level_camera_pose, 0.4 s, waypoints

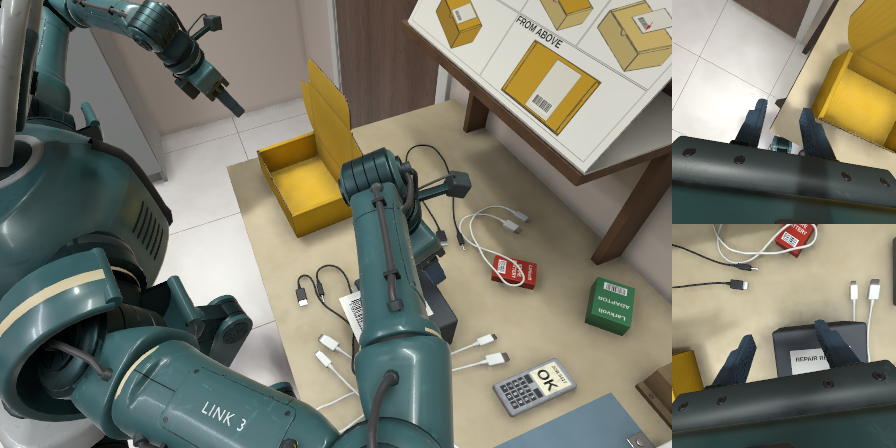R 86 520 381, 34 92 18, 44 2 -90, 72. L -249 484 754, 34 90 26, 60 0 -80, 40. Base. Camera 624, -6 75 66, 100 8 0
R522630345534592518544502410072 L438621439534590526560500420040 B500500500

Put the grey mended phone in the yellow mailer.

R546636314523597509534501406072
